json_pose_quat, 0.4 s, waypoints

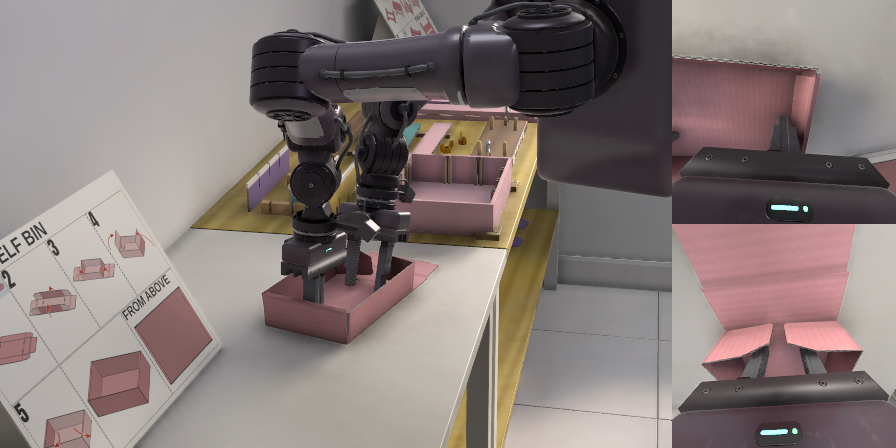R 481 -68 16, 0 31 -95, -100 0 0, 44. L 480 89 24, 0 11 -99, -1 99 11, 0. Base. Camera -359 1352 750, 50 -79 -36, -85 -52 -4
{"right": {"position": [0.481, -0.068, 0.016], "rotation": [0.111, -0.697, 0.699, 0.109], "gripper": 0.044}, "left": {"position": [0.480, 0.089, 0.024], "rotation": [0.001, -0.004, 0.998, 0.057], "gripper": 0.000}, "base": [0.000, 0.000, 0.000]}

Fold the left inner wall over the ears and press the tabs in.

{"right": {"position": [0.479, -0.072, 0.008], "rotation": [0.107, -0.699, 0.699, 0.105]}, "left": {"position": [0.481, 0.099, 0.023], "rotation": [0.001, -0.004, 0.997, 0.074], "gripper": 0.001}, "base": [0.000, 0.000, -0.002]}
